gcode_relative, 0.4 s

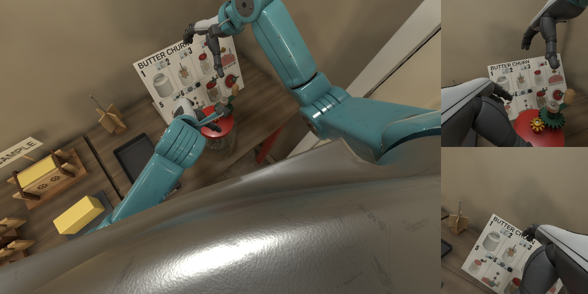R 515 -135 354, -7 25 -97, 96 27 0, 96, tips 15 -36 106, 21 130 107, 4 130 108. L 377 -86 295, 20 -54 -82, -93 -36 0, 72, tips 15 12 123, 15 -105 124, 6 -44 74. Base. Camera 79 -21 744, 39 -15 -91, -36 -93 0

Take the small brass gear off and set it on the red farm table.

T1 G91 G1 X0.2 Y0.0 Z-7.4
T2 G91 G1 X0.2 Y0.0 Z-7.3 A0.0 B0.0 C0.0 S71.6
